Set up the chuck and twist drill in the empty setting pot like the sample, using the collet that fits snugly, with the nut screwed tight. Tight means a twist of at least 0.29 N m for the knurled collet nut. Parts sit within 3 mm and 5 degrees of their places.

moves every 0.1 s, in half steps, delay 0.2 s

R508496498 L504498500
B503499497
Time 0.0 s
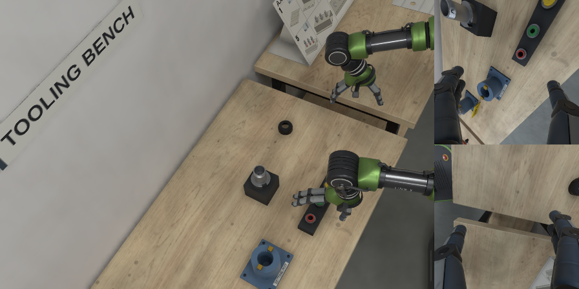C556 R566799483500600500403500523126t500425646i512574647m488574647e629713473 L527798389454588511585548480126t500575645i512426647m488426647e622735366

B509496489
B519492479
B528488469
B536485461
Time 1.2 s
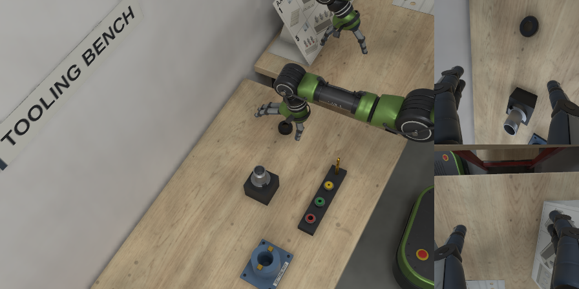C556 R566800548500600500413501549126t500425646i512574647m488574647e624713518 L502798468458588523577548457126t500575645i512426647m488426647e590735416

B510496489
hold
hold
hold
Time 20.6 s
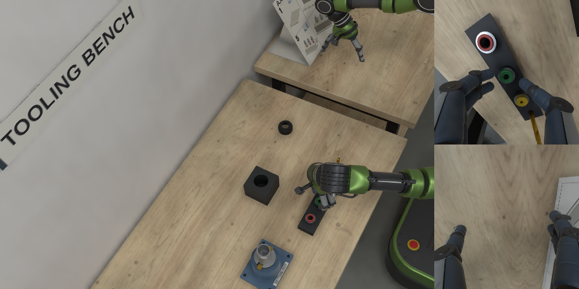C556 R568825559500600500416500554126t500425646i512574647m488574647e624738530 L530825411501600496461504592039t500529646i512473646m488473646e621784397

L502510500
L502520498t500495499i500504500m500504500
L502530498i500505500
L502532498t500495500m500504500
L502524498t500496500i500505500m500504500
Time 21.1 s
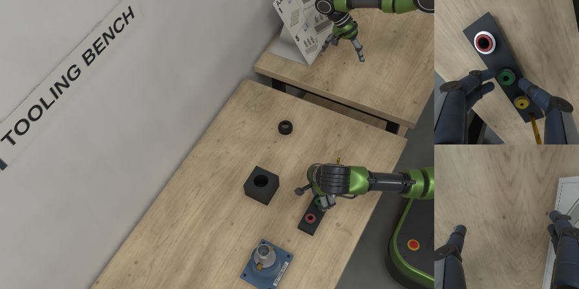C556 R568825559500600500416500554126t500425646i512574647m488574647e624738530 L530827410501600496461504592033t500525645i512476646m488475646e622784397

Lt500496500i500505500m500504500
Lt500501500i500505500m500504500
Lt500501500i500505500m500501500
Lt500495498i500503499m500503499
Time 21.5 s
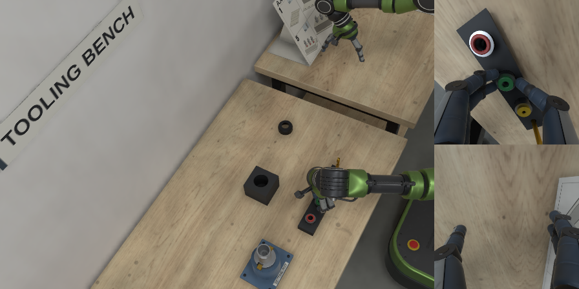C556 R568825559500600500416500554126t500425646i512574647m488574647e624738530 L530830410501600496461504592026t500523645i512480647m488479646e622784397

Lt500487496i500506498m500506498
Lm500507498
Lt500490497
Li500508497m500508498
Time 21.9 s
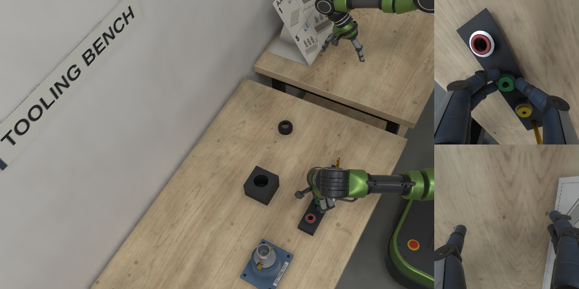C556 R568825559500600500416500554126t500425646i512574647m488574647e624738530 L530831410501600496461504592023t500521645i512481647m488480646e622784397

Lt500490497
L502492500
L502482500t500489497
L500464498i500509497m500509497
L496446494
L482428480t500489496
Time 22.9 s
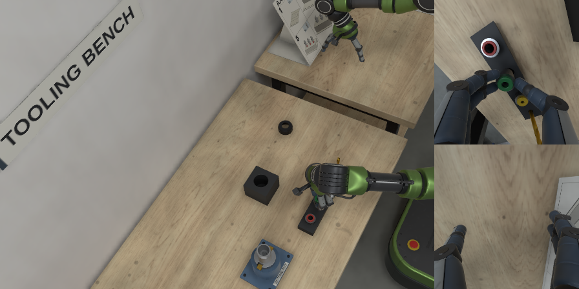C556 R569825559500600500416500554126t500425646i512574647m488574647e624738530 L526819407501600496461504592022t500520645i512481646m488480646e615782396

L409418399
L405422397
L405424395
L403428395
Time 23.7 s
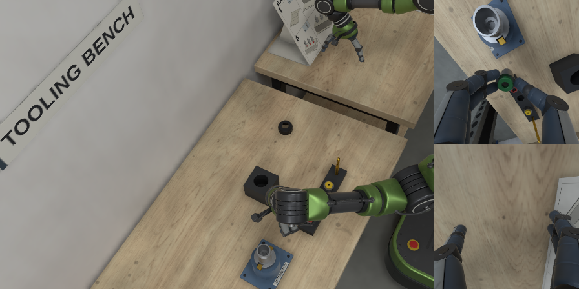C556 R568825559500600500416500554126t500425646i512574647m488574647e624738530 L496796376503600496461505592022t500520645i512481646m488480646e580764381

L458488450
L476498472
hold
L498498496
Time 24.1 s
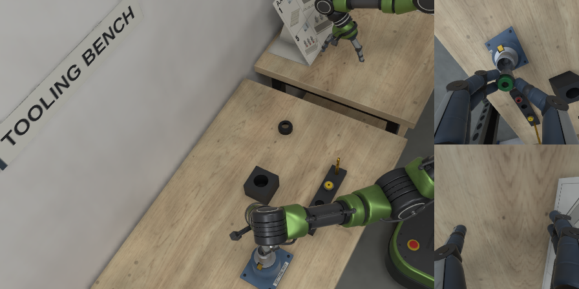C556 R568825559500600500416500554126t500425646i512574647m488574647e625738530 L486792364503600496461505592022t500520645i512481646m488480646e571755376

hold
hold
L504508500
L502520502
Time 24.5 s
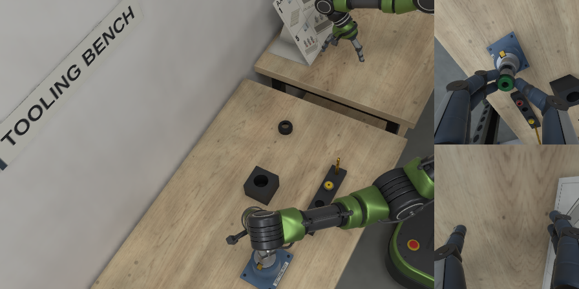C556 R568825559500600500416500554126t500425646i512574647m488574647e625738530 L485792363502600496461505592022t500520645i512481646m488480646e571755375

L502534502
L502540502
L504536502
L504528502
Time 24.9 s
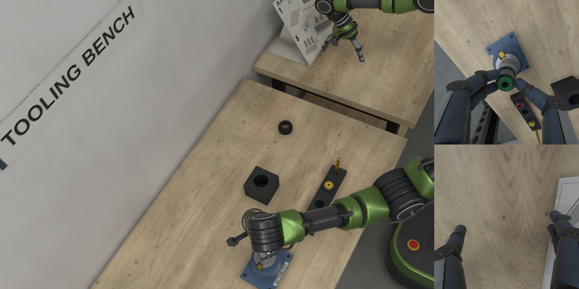C556 R568825559500600500416500554126t500425646i512574647m488574647e625738530 L484796363502600496461505592022t500520645i512481646m488480646e571755375

L504516500
hold
hold
hold
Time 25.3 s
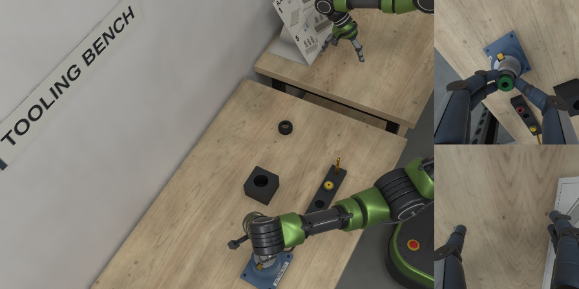C556 R568825559500600500416500554126t500425646i512574647m488574647e625738530 L485801363502600496461505592022t500520645i512481646m488480646e572756376

L502498502500502500500t500490497i500509497m500508498
Lt500497499i500503499m500503499
Lt500501500i500499500m500499500
Lt500502500i500498500m500498500
L504488500t500503500i500497500m500496500
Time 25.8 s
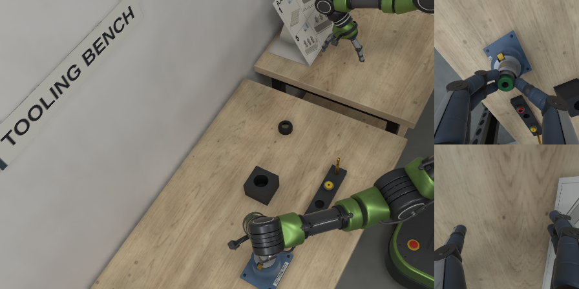C556 R568825559500600500416500554126t500425646i512574647m488574647e625738530 L485801363502600495462505592023t500521645i512481646m488480646e572756376

L504476500t500503500i500496500m500495500
L508462506t500504500i500494500m500495500
L516454516t500497500i500504500m500503500
L534456538i500505500m500504500
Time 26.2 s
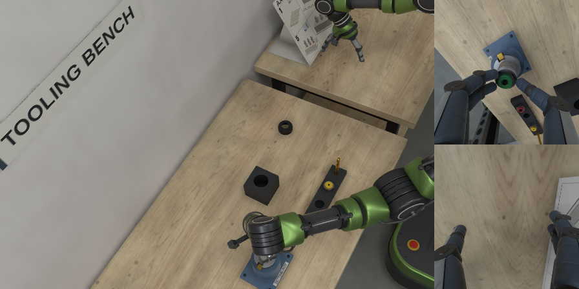C556 R568825559500600500416500554126t500425646i512574647m488574647e624738530 L485799363502600495462505592031t500525645i512477646m488476646e572756376

L554466564500498498500i500505500
L575478590498500496500t500496500i500504500m500504500
L591488607t500496500i500503500
L599496617498500496500m500503500
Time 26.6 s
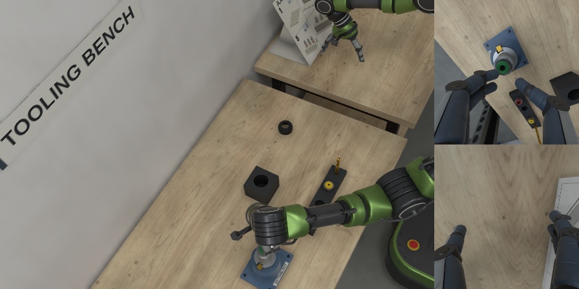C556 R568825559500600500416500554126t500425646i512574647m488574647e625738530 L490793369502600495461505592025t500521645i512481646m488479646e577761380

L603504621498500494500t500501500m500499500
L603508623498500494500t500497499i500504499m500502500
L603512623498500492500t500499500i500501500
L603514623498500494500t500497499i500502499
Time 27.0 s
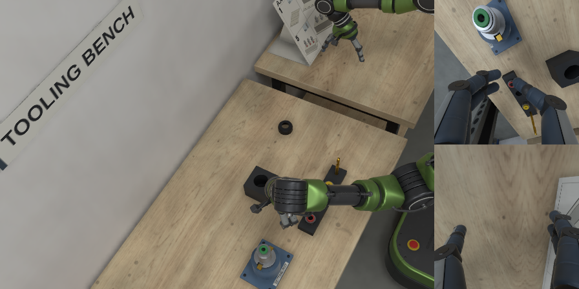C556 R568825559500600500416500554126t500425646i512574647m488574647e624738530 L505793388504600494462507592020t500519645i512483646m488481646e589772389

L605518623498502492500t500492497i500506498m500506498
L603520621498502494500t500500501i500501500m500500501
L603522621498502494500t500497499i500503499m500503499
L601526619498500494500t500505502i500496501m500498501
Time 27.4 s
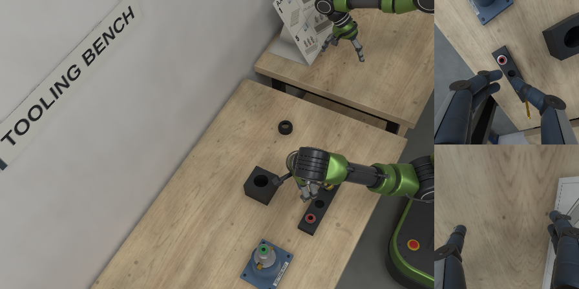C556 R568825559500600500416500554126t500425646i512574647m488574647e624738530 L521795407508599492462510592010t500513643i512488645m488485645e602778397

L597530615498500494500m500499501
L587532601
L573532586t500501501i500498501
L554530560500500498500
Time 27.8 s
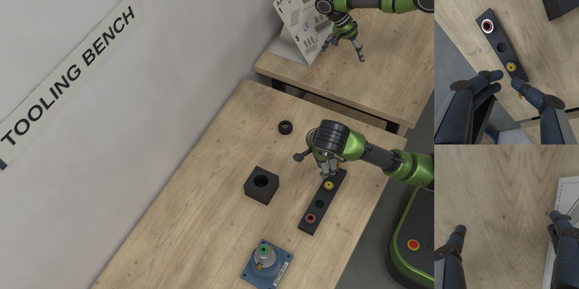C556 R568825559500600500416500554126t500425646i512574647m488574647e624738530 L536800426510599490463513592015t500517645i512485646m488484646e614782402

L536526538
hold
hold
L504502502
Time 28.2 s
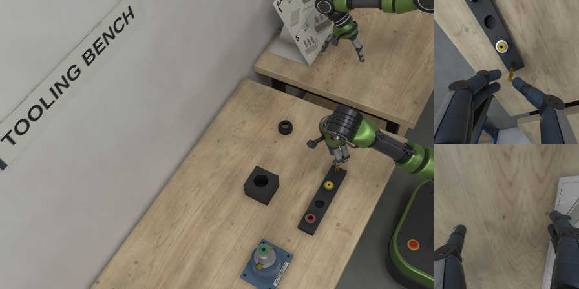C556 R569825559500600500416500554126t500425646i512574647m488574647e624738530 L545804436511599490463514592017t500518646i512484646m488483647e620783402

hold
hold
hold
L500508500
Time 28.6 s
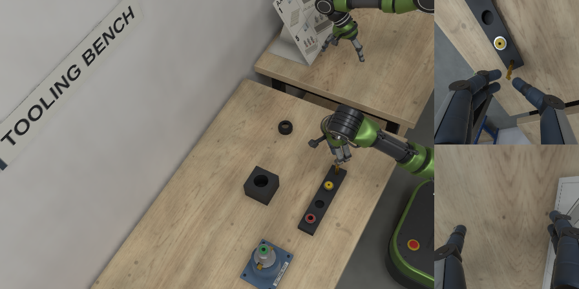C556 R568825559500600500416500554126t500425646i512574647m488574647e624738530 L545805436512599490463514592017t500517646i512484646m488483647e621784402

L500520500
L500540500
L500554500t500495500i500504500m500505500
L500554500i500505500
L502544500t500494500i500505500m500505500
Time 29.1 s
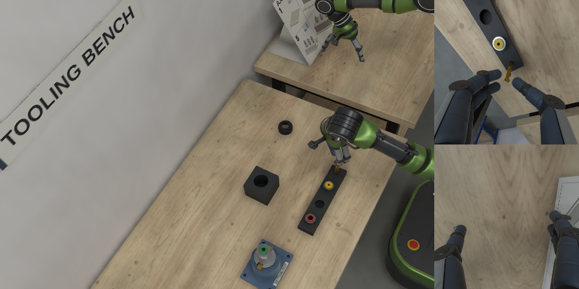C556 R568825559500600500416500554126t500425646i512574647m488574647e624738530 L545809436512599490463514592017t500517646i512484647m488483647e622784402

L502526500500498500500t500494500i500505500m500506500
L502512500t500494500i500505500m500506500
Lt500499500i500505500m500501500
Li500505500
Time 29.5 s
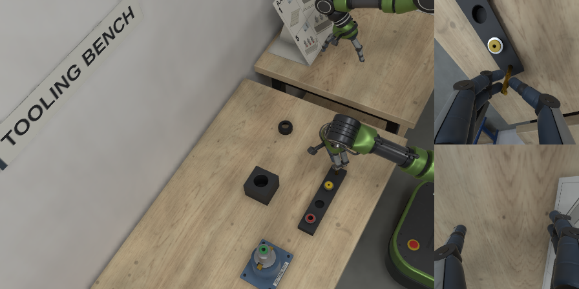C556 R568825559500600500416500554126t500425646i512574647m488574647e624738530 L545816436512599490463514592005t500511646i512489647m488489647e624784401

Lt500496498i500501499m500505498
Lt500494498i500501499m500506498
hold
hold
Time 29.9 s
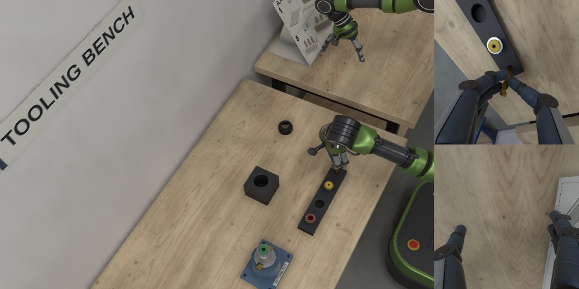C556 R569825559500600500416500554126t500425646i512574647m488574647e624738530 L545816436512599490463514592001t500509646i512494646m488489648e624784401

L502488500t500496499
L502474498
L498454494
L492438486
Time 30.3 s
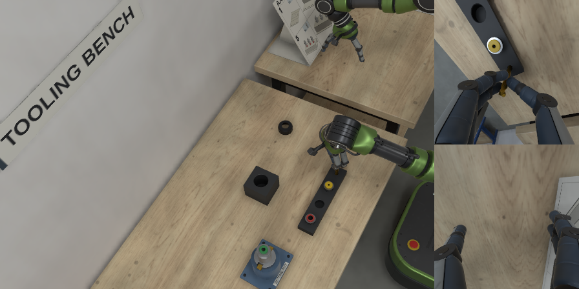C556 R568825559500600500416500554126t500425646i512574647m488574647e624738530 L545816436512599490463514592000t500508646i512494646m488488648e623784401

L472430466500496500500
L454426442500494500500
L431426416500490500500
L417426397500488500500
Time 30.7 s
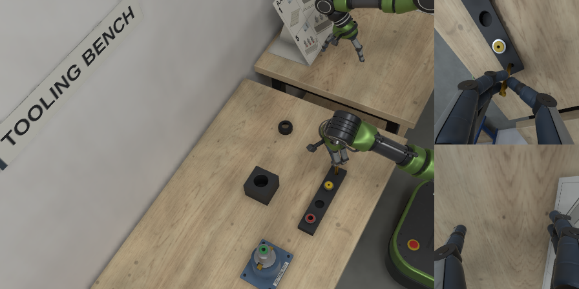C556 R569825559500600500416500554126t500425646i512574647m488574647e624738530 L542807434512599490462514591000t500508646i512494646m488488648e618783402

L409430385500484500500
L405432381500482500500
L405434379498480500500
L403436379498480500500
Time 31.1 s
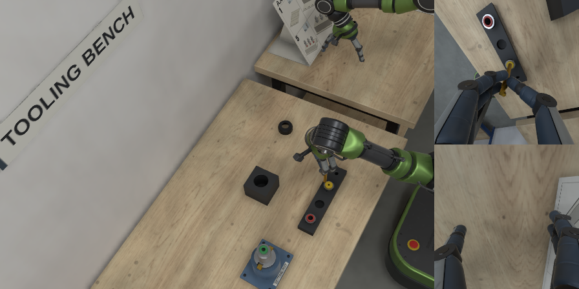C556 R568825559500600500416500554126t500425646i512574647m488574647e624738530 L529796418513599492455513589000t500508646i512494646m488488648e604779399

L403438377498480500500
L403442377500480500500
L403444377500482502500
L403446377498482502500
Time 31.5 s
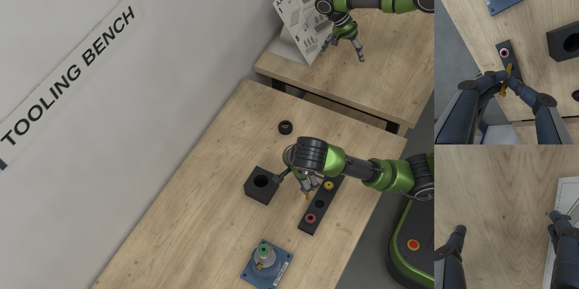C556 R568825559500600500416500554126t500425646i512574647m488574647e624738530 L513786399514599493446514583000t500508646i512494646m488488648e587771392

L403450377498484502500
L403454379498484502500
L413462389498486502500
L425472402498490502500
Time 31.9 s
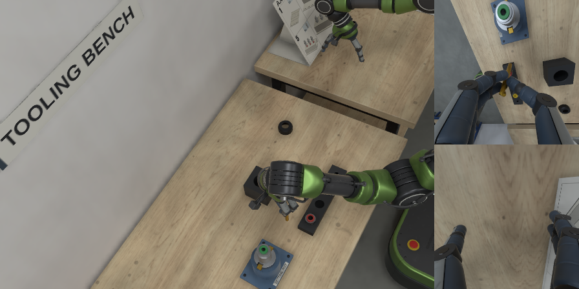C556 R568825559500600500416500554126t500425646i512574647m488574647e625738530 L497778379515599494438514577000t500508646i512494646m488488648e573759383

L446488428
L464498454500496502500
L484502476
L494500490
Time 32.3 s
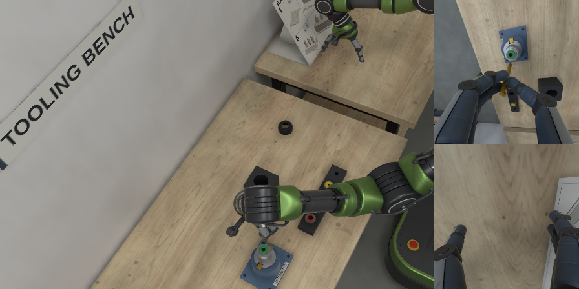C556 R568825559500600500416500554126t500425646i512574647m488574647e625738530 L485775364515599495434514574000t500508646i512494646m488488648e565748376

hold
hold
hold
L504504502
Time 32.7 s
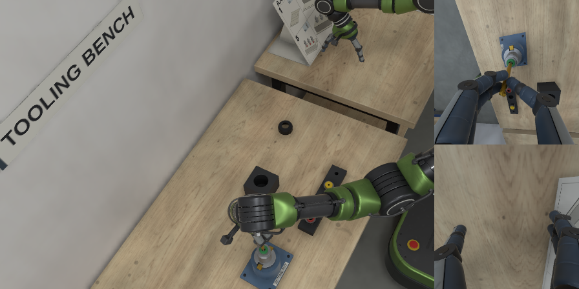C556 R568825559500600500416500554126t500425646i512574647m488574647e625738530 L483775362515599495433514573000t500508646i512494646m488488648e565747375

L504512504
L504514504
L504514502
L504512502
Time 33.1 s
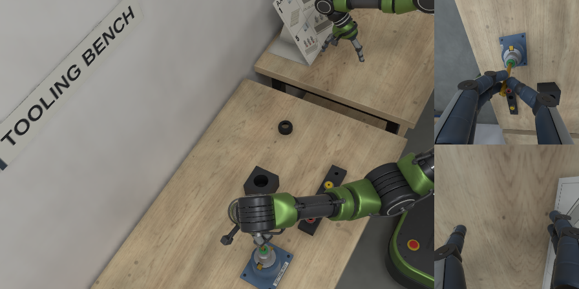C556 R568825559500600500416500554126t500425646i512574647m488574647e625738530 L483776362515599495433514573000t500508646i512494646m488488648e565748375

L504510502
L504506502
hold
hold
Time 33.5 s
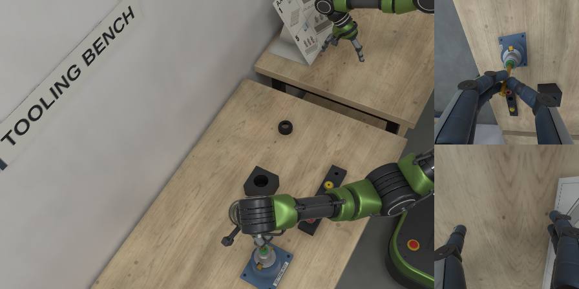C556 R568825559500600500416500554126t500425646i512574647m488574647e625738530 L483779362515599495433514573000t500508646i512494646m488488648e566749375

hold
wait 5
L504504500
L506516500
L506530500
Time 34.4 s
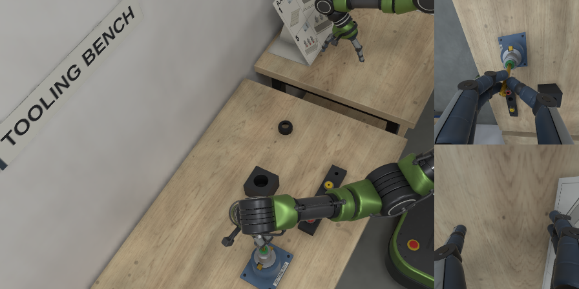C556 R568825559500600500416500554126t500425646i512574647m488574647e625738530 L483779363515599495433514573000t500508646i512494646m488488648e566749376

L506542498
L504548498
L504548500
L504540500
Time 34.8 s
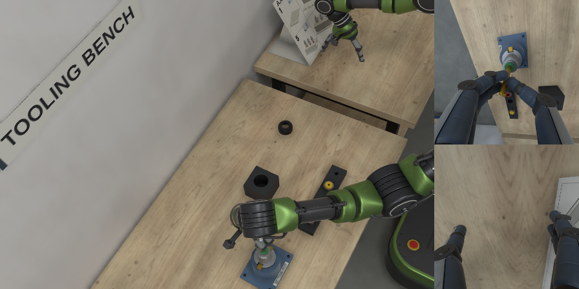C556 R568825559500600500416500554126t500425646i512574647m488574647e625738530 L483784362515599495433514573000t500508646i512494646m488488648e567750376

L504528502
hold
hold
hold
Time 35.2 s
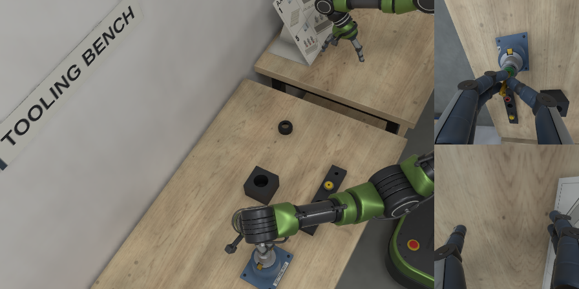C556 R568825559500600500416500554126t500425646i512574647m488574647e625738530 L484791362515599495433514573000t500508646i512494646m488488648e568752376

L504498500
hold
hold
Lt500498499m500503499
Lt500499500m500501500
